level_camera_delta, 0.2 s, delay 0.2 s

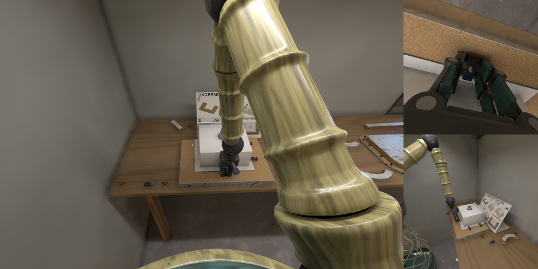R 122 709 531, -1 98 18, -100 0 -4, 29. Base. Head -19 41. Camera 1609, 0 66 75, 100 0 0

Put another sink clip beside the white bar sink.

R534466488500510500516 B500500500
